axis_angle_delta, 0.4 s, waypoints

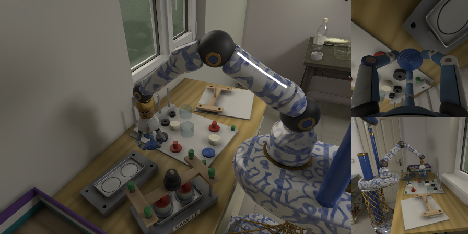R 567 108 93, -1 -1 -100, 100 6 -1, 54, tips 0 -33 147, 31 18 146, -32 18 146. Base. Camera 103 690 744, 41 -71 -58, -88 -47 -5

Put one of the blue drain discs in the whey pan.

position: 2.7 9.3 -1.3; rotation: 0.03 -0.01 1.00 12.1; gripper: 3.9; thumb: 0.0 0.2 0.0; index: -0.3 -0.2 -0.1; middle: 0.2 -0.1 0.0
base: 0.1 0.0 0.0
